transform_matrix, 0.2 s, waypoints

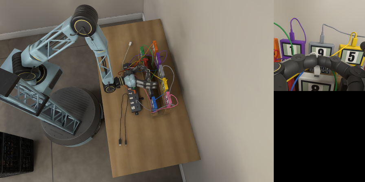R 379 -663 221, 65 -76 2, -76 -65 1, 0, tips 0 -15 158, 30 95 176, 0 4 161, -30 95 177. Base. Camera -185 -817 1420, 32 14 -94, 39 -92 0
matrix: -0.002 -0.757 0.653 0.379 0.021 -0.653 -0.757 -0.663 1.000 0.012 0.017 0.221; gripper: 0.000; thumb: 0.000 -0.015 0.158; index: 0.030 0.095 0.176; middle: 0.000 0.004 0.161; ring: -0.030 0.095 0.177
base: 0.000 0.000 0.000

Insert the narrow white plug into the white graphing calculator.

matrix: 0.020 -0.756 0.654 0.376 0.031 -0.653 -0.757 -0.663 0.999 0.036 0.011 0.217; thumb: 0.000 -0.006 0.153; index: 0.030 0.096 0.176; middle: 0.000 -0.010 0.152; ring: -0.030 0.095 0.176
base: -0.001 0.000 0.000
